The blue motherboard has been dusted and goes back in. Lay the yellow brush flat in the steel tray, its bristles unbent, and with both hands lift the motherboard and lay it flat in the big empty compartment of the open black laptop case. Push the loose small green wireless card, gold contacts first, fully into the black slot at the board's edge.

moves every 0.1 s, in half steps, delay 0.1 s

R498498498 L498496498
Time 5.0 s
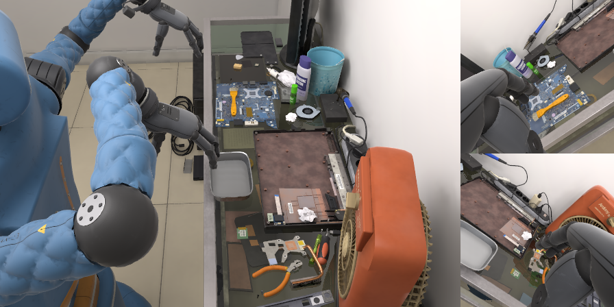C544 R474645399500600500600500505096t517487622i529606624m506607625r482607621e465598321 L461652507500600500400500495096t517513622i529394623m506393625r482393621e381654525

Lm500502500
Lm500519499r501511502
Lm500544486r504542495
Li500501500m500555464r505563468
Lm500542457r504552450
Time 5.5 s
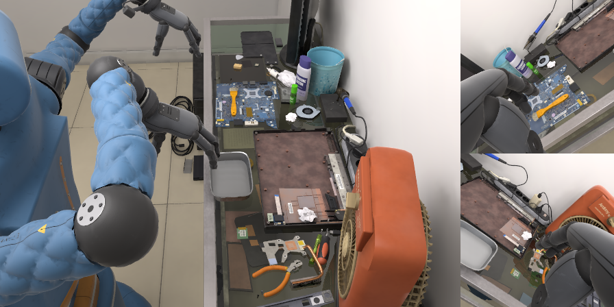C544 R474645399500600500600500505096t517487622i529606624m506607625r482607621e465598321 L461652507500600500400500495086t517513622i529394624m506426618r485422621e382654525

Lm500519469r501525456
hold
Lm500502493r500501493
Lm500500495r500499495
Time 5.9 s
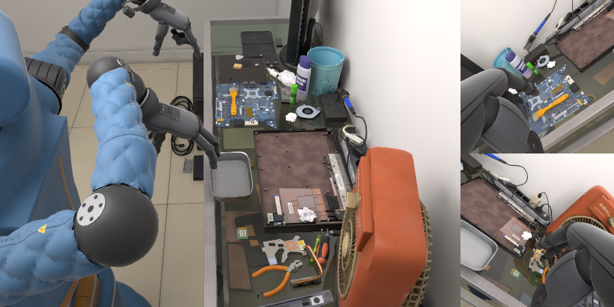C544 R474645399500600500600500505096t517487622i529606624m506607625r482607621e465598321 L461652507500600500400500495071t517513622i529395624m506456579r487461571e382654525

Rm500498500
Rm500481499r501490501
Rm500456486r504458495
Ri500499500m500445464r505437468
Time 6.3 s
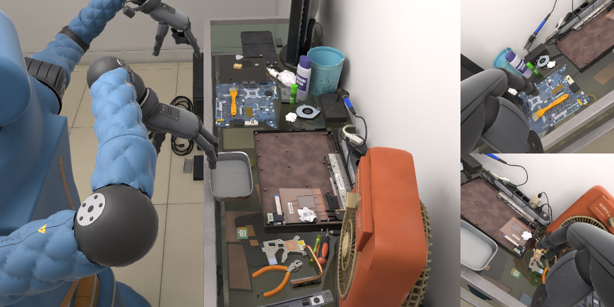C544 R474645399500600500600500505096t517487622i529606624m506595624r483600622e465598321 L461652507500600500400500495071t517513622i529395624m506456575r487460567e382654525

Rm500458457r504448448
Rm500481469r501476454
Rr500496476
Rm500498493r500500492
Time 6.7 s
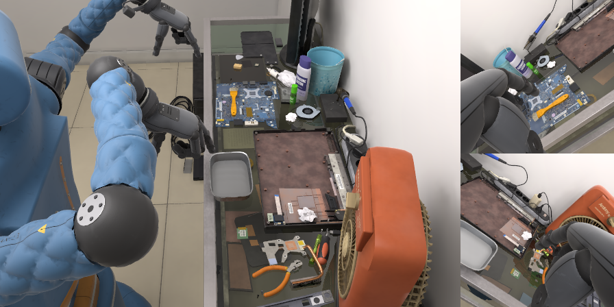C544 R474645399500600500600500505071t517487622i529605624m506544581r487540571e465598321 L461652507500600500400500495071t517513622i529395624m506456575r487460567e382654525

Ri500499501m500500495 Li500501501
Rt500506502i499489502 L510510502500498500500t500494502i499511502
Rt500511502i498483500 L528532505500494500500t500489502i498517500
Rt500512502i499486499 L543548508500492500500t500488502i499514499
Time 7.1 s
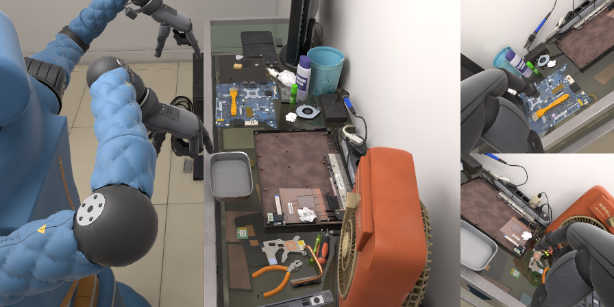C544 R474645399500600500600500505065t517490623i528598625m506544575r487540567e465598321 L463654508500600500400500494065t517510623i528402625m506456575r487460567e381654525

Rt500511499i499490492 L553556512500492498500t500489499i499510492
Rt500509494i499490486 L557562512500492498500t500491494i499510486
Rt500510490i499490486 L557562512500494498500t500490490i499510486
Rt500512485i499490491 L557562512500494498500t500488485i499510491
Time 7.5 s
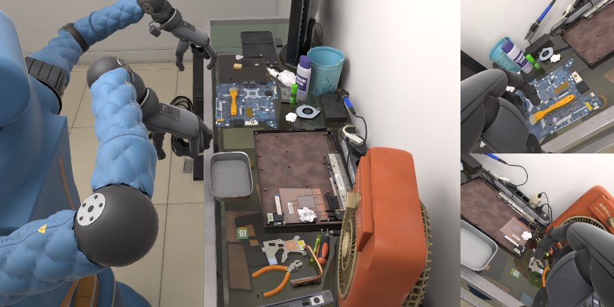C544 R475645399500600500600500505040t517505621i527580614m506544575r487540567e465598321 L475668511499600500401499488040t517495621i527420614m506456575r487460567e382653526

Rt500511488i500497497 L557562512500492498500t500489488i499510497
Rt500510493i500496500 L555564512500492498500t500490493i499505500
Rt500501501i500496499r500500499 L555562512500492498500t500490498i500505500
Rt501508499i499487496m500500497r500500497 L555562512500492498500t500498499i500504499r500500499
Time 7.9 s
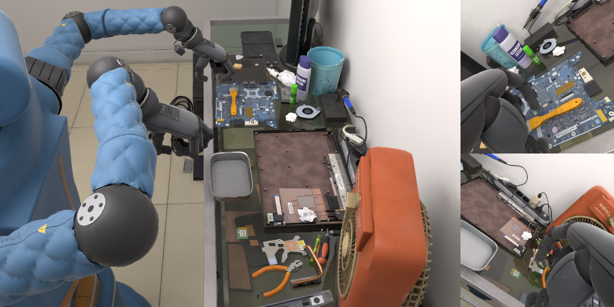C544 R474645399500600500600500505024t517518608i526573609m506544575r487540567e465598321 L488682514499600499401499483022t517481608i526430609m506456575r487460567e387645527

Rt500501499i500499500m500499500r500501500 L555562512500492498500t501492498i499511496m500500497r500500497
Rt501509497i500495499m500499498r500500499 L547554511500494498500t500499500i500501500m500501500r500500499e562436493
Rt500499499i501506502m500500502r500500502 L535540508t500498500m500500501r500500501e553464489
L520524504i500499501m500500501r500500501e536482492
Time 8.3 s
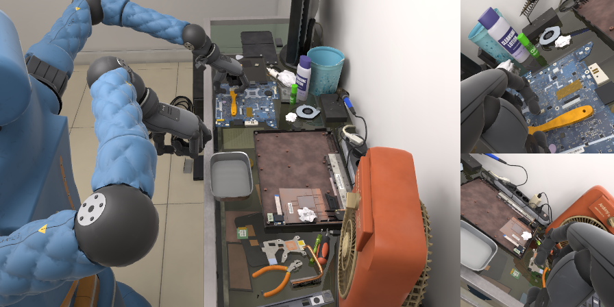C544 R475645399500600500600500505015t518524607i526567607m506543574r487540566e465597321 L499696516499600500402499479013t518475607i526436607m506456574r487460565e399629526

Rt499497501r500500501 Li500498501r500500501e517488495
R496496497
Lt500499501
hold
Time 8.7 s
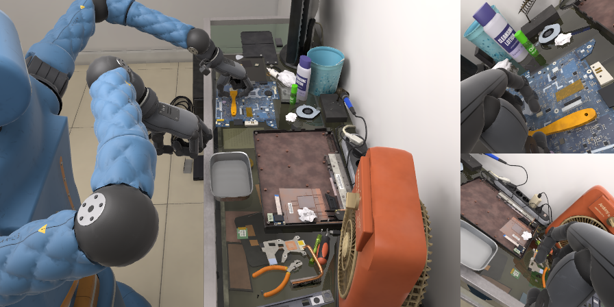C544 R474645399500600500600500505020t517521608i526572609m506544575r487540567e465598321 L501698517500600500402499478015t518475607i526433609m506456575r487460567e403626525

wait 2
R496496497 L496492497
hold
R497496495 L496494497
hold
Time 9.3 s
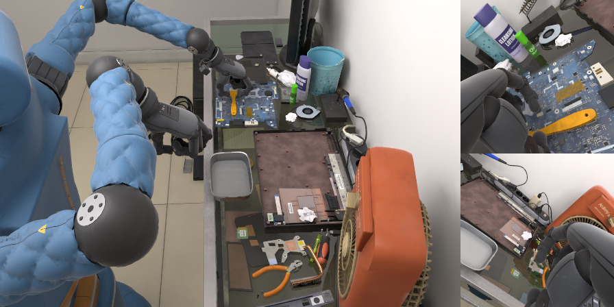C544 R474645399500600500600500505020t517521608i526572609m506544575r487540567e465597321 L501697517500600500402500478014t518475608i526433609m506456574r487460567e402627525

hold
L496516499
L498534500
L498532500
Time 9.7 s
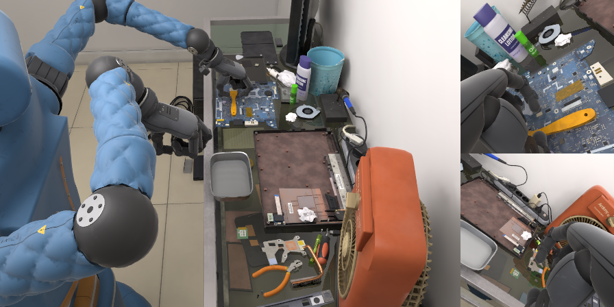C544 R474645399500600500600500505020t517521608i526572609m506544575r487540567e465597320 L500699517500600499402500478014t518475608i526433609m506456574r487460567e403627525

L498518498502500498500
L496510497
L496504497
hold
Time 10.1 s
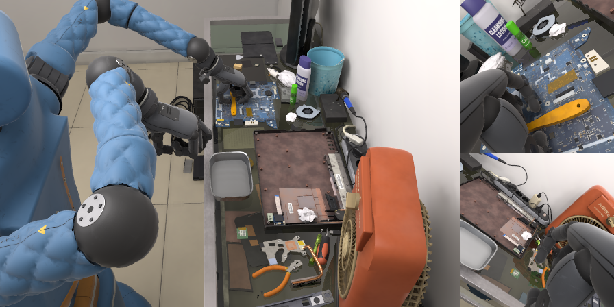C544 R474645399500600500600500505020t517521608i526572609m506544575r487540567e465597320 L501704517500600500402500478014t518475608i526433609m506456574r487460567e405627525

L498502500t500501500
hold
R498498500
Lt500498500i500502500
Lt500495500i500504500
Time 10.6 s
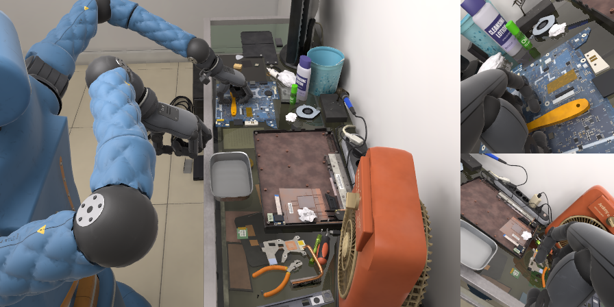C544 R474645399500600500600500505020t517521608i526572609m506544575r487540567e465597321 L501705517500600500402501479014t517475607i526433609m506456574r487460567e405627525

hold
Li500504501
Lt500503501i500504501
Li500504501
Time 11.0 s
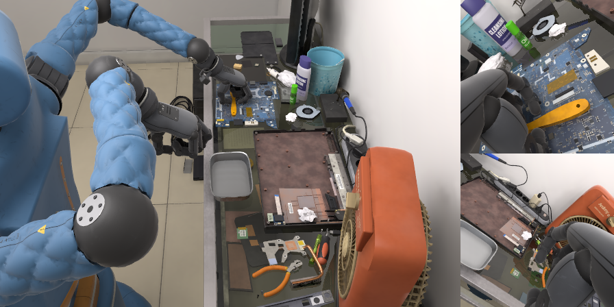C544 R474645399500600500600500505020t517521608i526572609m506544575r487540567e465597321 L501705517501600500402501479008t517471607i525437609m506456574r487460567e405627525

Li500505500
Li500505500
Li500505500
Li500505500
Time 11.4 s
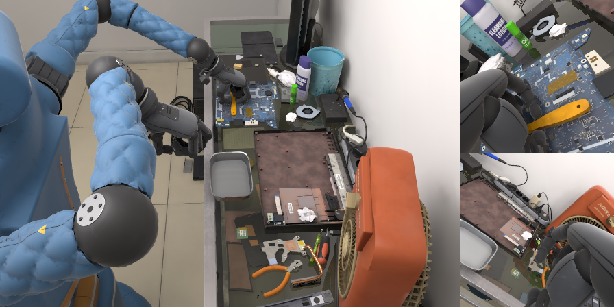C544 R474645399500600500600500505020t517521608i526572609m506544575r487540567e465597321 L501705517501600500402501479007t517473607i525443609m506456574r487460567e405627525

Li500505500
Lt500501500i500501500
Lt500496499i500502498m500500499r500500499
Lt501492498i500505497m500500497r500500497
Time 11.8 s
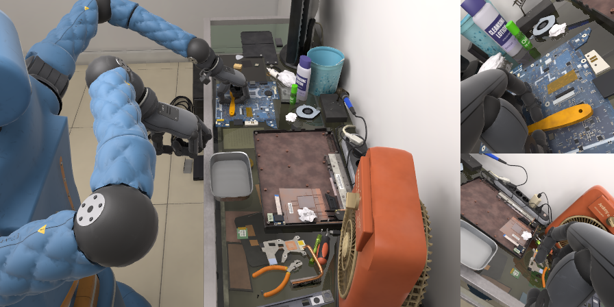C544 R474645399500600500600500505020t517521608i526572609m506544575r487540567e465597321 L501705517501600500402501479005t518473607i524448608m506456574r487460567e405627525

Lt501490498i500507496
Lt501493498m500500497r500500497
Lt500492497i499509495m500500497r500500497
Lt501492497m500500497r500500497
